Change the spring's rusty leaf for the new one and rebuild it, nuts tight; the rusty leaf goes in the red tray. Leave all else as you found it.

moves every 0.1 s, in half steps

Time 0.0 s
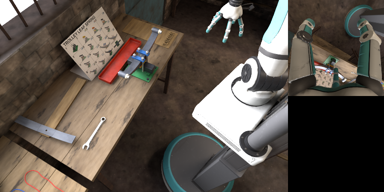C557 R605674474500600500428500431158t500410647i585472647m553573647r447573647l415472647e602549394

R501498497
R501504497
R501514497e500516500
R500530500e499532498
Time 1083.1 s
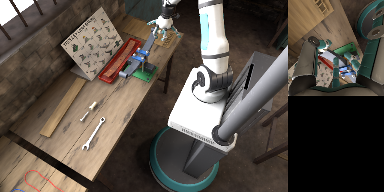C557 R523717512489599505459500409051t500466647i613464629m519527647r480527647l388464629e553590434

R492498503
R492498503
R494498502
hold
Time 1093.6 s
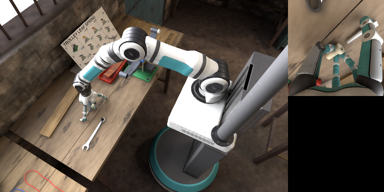C557 R416760402500600500419500558016t500483646i590471645m507512645r490514646l410471645e488625392

R502460499
R502460499
R503468501m501490496r502485493
R503480501
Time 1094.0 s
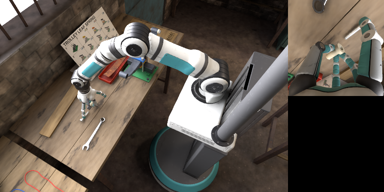C557 R416752402500600500419500558016t500483646i589471645m507512645r490514646l411471645e490620392

hold
hold
hold
R503480501t499516491m502490497r502485493
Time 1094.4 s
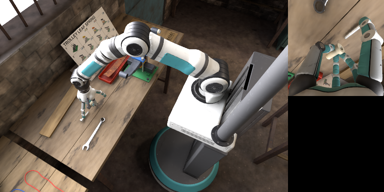C557 R416751402500600500419500558016t500483646i589471645m507512645r490514646l411471645e490619392

R503458501
R503430501
R504410501
R503398501500498500500t499516491m503490497r501485493
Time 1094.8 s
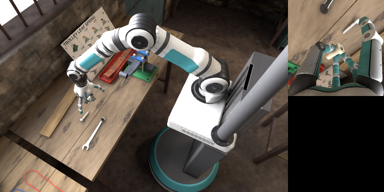C557 R416735402499600500418500558016t500483646i589471645m507512646r490514646l411471645e495611391

R507394502500496500500
R519394506499488498500
R535400511501478497500
R556420515504466499500t499517490m504491497
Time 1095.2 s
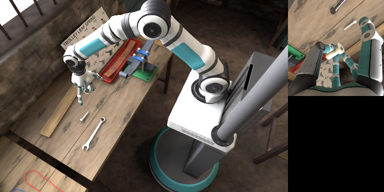C557 R421713403500600501412499547016t500482647i589471645m507512646r490514646l411471645e505598390

R570442519504456499500
R575466521503450497500
R575482523503450497500
R575492521502452499500t499517490m505491497
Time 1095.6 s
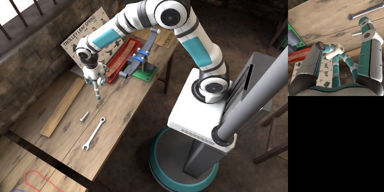C557 R437706408500600503401499512016t500482647i589471645m507512646r490514646l411471645e518587390

R575496521502452499500
R575498521504450501500
R575498521504450501500
R577498520504450501500t499517490m506491498r500485493
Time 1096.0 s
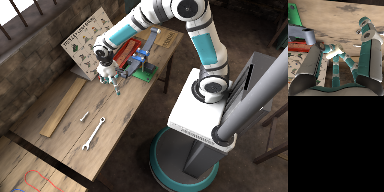C557 R453706412497600505404499473016t500482647i589471645m508512646r490514646l411471645e530580390

R575498523503452501500
R575498521503452501500
R575500521503450501500
R577500520503450501500
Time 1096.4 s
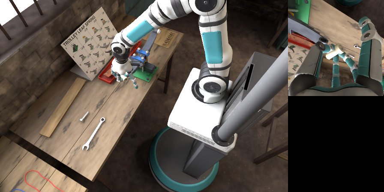C557 R469707416493600505420498439016t500482647i589471645m508512646r490514646l411471645e542575390

R577502522503452501500
R573506522503454501500
R561514519503458501500t499517490m507492498
R536530513503474501500t499517490
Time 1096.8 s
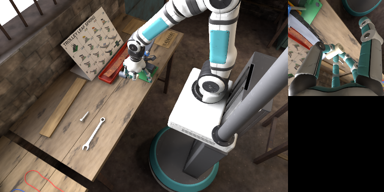C557 R483709420490599505444498417016t500482647i589471645m508512646r490514646l411471645e552572389

R508542506t499517489
R495542504t499517489
R495534504t499517489
R501518502t499517490
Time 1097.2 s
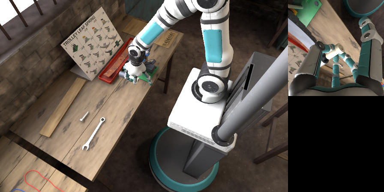C557 R482718421490599505445499416016t500482646i589471645m508512646r490514646l411471645e545574392

Rt499517490
Rt499517490
Rt499517490
Rt499517490
Rt499517490
R500498500t499517490
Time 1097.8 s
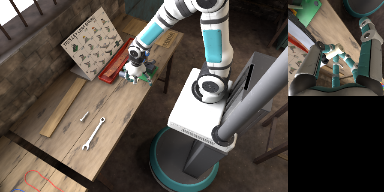C557 R482718421490599505445499416016t500482646i589471645m508512646r490514646l411471645e544574392

R497498503t499518490
R493498504499500498500t499518490
R491498505t498518490
R491496505499500498500t498518489
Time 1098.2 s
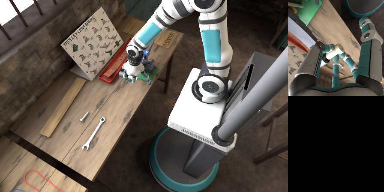C557 R480718422491600504445499417016t500482646i589471645m508512646r490514646l411471645e543575393

R493496504t498518489
R493498504t498518489
R493498504t498518489
R495498504t498518489
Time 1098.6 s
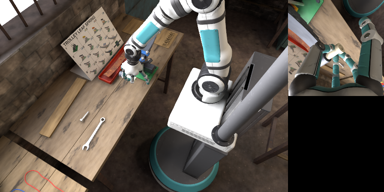C557 R478717423492600504445499417016t500482646i589471645m508512646r490514646l411471645e541575394

R495498504t498518489
R493498504t498518490
R494498506t498518489
R496500506t498518489
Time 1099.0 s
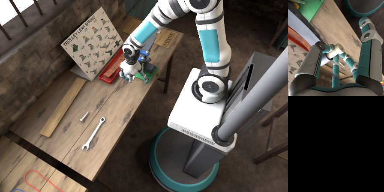C557 R476718424492600504445499417016t500482646i589471645m508512646r490514646l411471645e540576394

R495500504t498518489m506493499
R495498504t498518489
R495498504t498518489
R496498506t498518489
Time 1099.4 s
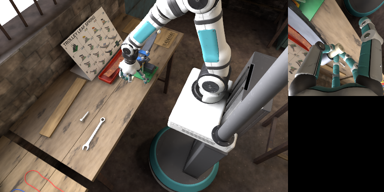C557 R475718424492600504445499416016t500483646i589471645m509512646r491514646l411471645e539576395

R496498506t498518489
Rt498518489
R497498503500502500500t498518489r497485494
Rt498518489
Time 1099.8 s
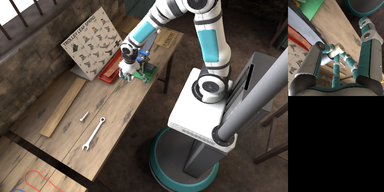C557 R475718424493600504445499417016t500483646i589471645m510512646r492514645l411471645e538577395

Rt499518489
Ri497501502
Ri495502502r498491497
Ri491503504
Ri491503503
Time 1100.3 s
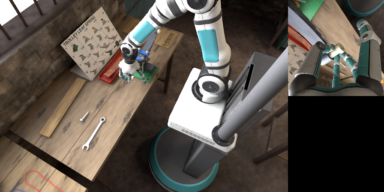C557 R475718425493600504445499417016t500483646i583473648m510512646r493514645l411471645e538577395

Ri491503503r497490497
Rt500517490i491503503m504492498
Ri491503502r498494498
Ri491503502
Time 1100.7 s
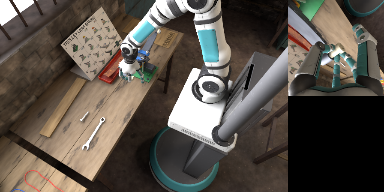C557 R475718425493600504444499417017t500483646i572477651m510512647r493515645l411471645e538577395

Ri491503502
Ri491503502m502493498r497493498
hold
hold
